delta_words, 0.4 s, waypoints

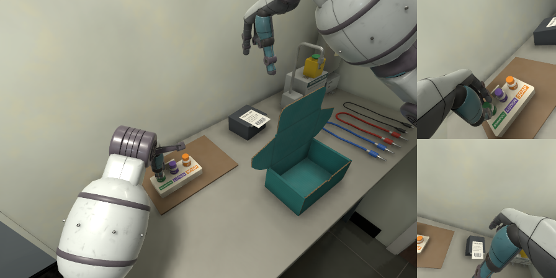R 113 244 588, 0 100 0, -31 0 95, 85, tips 21 -14 152, 22 130 152, 9 54 93. L -207 540 465, -1 100 0, 31 1 -95, 12, tips 21 -42 152, 34 -74 154, 8 -76 153. Base. Camera 1471, -5 67 74, 100 8 0

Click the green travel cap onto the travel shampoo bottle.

R left 1 down 1 away 1 tipaway 0 open 1t500500500i501500501m500500500 L down 17 tipaway 0 close 12t505468487i497515494m499515494 B500500500
